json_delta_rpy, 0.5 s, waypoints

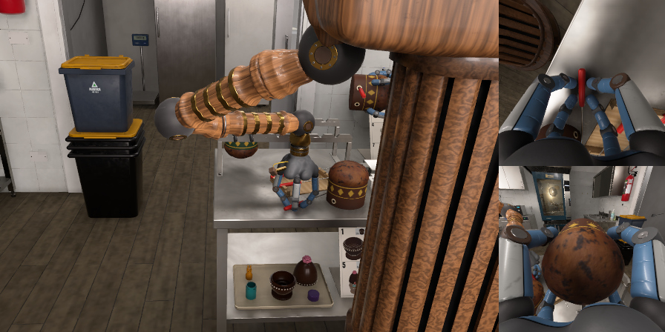R 743 -106 333, 21 98 0, 70 -15 -70, 125, tips 0 -71 179, 73 2 179, -1 73 179, -71 2 179. L 491 200 18, 0 0 -100, 19 98 0, 33, tips 0 27 178, 27 0 178, 0 -26 179, -26 0 179. Base. Camera -732 461 697, 91 -8 -41, -7 -100 3

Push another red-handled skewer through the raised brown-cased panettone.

{"right": {"position": {"x": 0.0, "y": 0.1, "z": 1.1}, "rotation": {"roll": 0.1, "pitch": 0.0, "yaw": 0.0}, "grip": 0.56, "thumb": {"thumb_x": -1.0, "thumb_y": 3.0, "thumb_z": -0.4}, "index": {"index_x": -7.8, "index_y": 1.3, "index_z": 0.1}, "middle": {"middle_x": -0.3, "middle_y": -13.9, "middle_z": -1.0}, "ring": {"ring_x": 13.0, "ring_y": 2.3, "ring_z": -1.1}}, "left": {"position": {"x": -0.7, "y": 0.6, "z": -2.2}, "rotation": {"roll": 0.0, "pitch": 0.1, "yaw": 0.0}, "grip": 0.10, "thumb": {"thumb_x": 0.0, "thumb_y": -7.5, "thumb_z": -0.1}, "index": {"index_x": -7.1, "index_y": 0.0, "index_z": 0.0}, "middle": {"middle_x": 0.0, "middle_y": 7.8, "middle_z": -0.1}, "ring": {"ring_x": 7.2, "ring_y": 0.0, "ring_z": 0.0}}, "base": {"forward": 0.0, "left": -0.1, "turn_left": 0.0}}
